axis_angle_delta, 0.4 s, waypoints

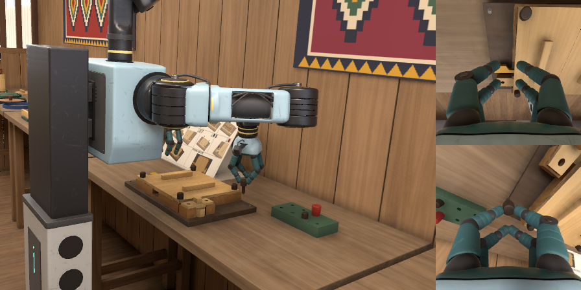R 442 -67 925, 10 5 -99, -49 87 -1, 13, tips 19 -14 130, 19 15 131, -19 5 127, -19 -5 127. L 381 299 934, 0 0 -100, 0 -100 0, 25, tips 18 20 131, 19 -21 131, -19 -21 131, -19 21 131. Base. Camera -428 -1058 1313, 59 78 -22, 80 -59 6

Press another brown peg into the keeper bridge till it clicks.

right position: -8.7 5.3 -0.8; rotation: 0.04 0.06 -1.00 6.9; gripper: 0.0; thumb: 0.0 2.6 -1.4; index: 0.0 -4.0 -2.8; middle: 0.0 -2.7 -2.0; ring: 0.0 2.7 -2.0
left position: 0.0 0.0 0.0; thumb: 0.0 0.0 0.0; index: 0.0 0.0 0.0; middle: 0.0 0.0 0.0; ring: 0.0 0.0 0.0
base: 0.0 0.0 0.0
